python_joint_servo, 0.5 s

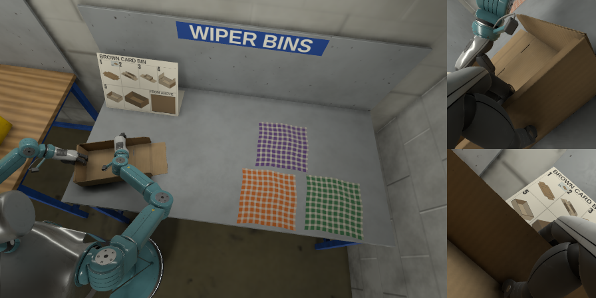R joints 61 14 -79 82 -4 -44 69, 612 45 844, 43 20 -88, 80 36 48, 20, tips 17 30 123, 21 63 126, 4 66 125. L joints 32 48 -28 109 79 -67 -36, 452 199 858, 4 -11 -99, -37 92 -11, 11, tips 16 -37 121, 22 -62 125, 4 -63 124. Torso joints 280. Base. Camera 140 -542 1978, 44 5 -90, 21 -98 5
right.servo_j([1.072, 0.246, -1.374, 1.429, -0.070, -0.777, 1.210])
right.gripper.move(0.020)
right.move_thumb(0.017, 0.030, 0.123)
right.move_index(0.021, 0.063, 0.126)
right.move_middle(0.004, 0.066, 0.125)
left.servo_j([0.551, 0.840, -0.493, 1.908, 1.378, -1.166, -0.635])
left.gripper.move(0.011)
left.move_thumb(0.016, -0.037, 0.121)
left.move_index(0.022, -0.062, 0.125)
left.move_middle(0.004, -0.063, 0.124)
torso.move(0.280)
base.move(0.000, 0.000, 0.000)

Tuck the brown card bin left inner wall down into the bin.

right.servo_j([1.060, 0.244, -1.374, 1.412, -0.091, -0.763, 1.220])
right.gripper.move(0.024)
right.move_thumb(0.015, 0.025, 0.125)
right.move_index(0.021, 0.061, 0.125)
left.servo_j([0.542, 0.840, -0.481, 1.897, 1.404, -1.153, -0.657])
left.gripper.move(0.000)
left.move_thumb(0.018, -0.059, 0.113)
left.move_index(0.020, -0.043, 0.118)
left.move_middle(0.005, -0.054, 0.122)
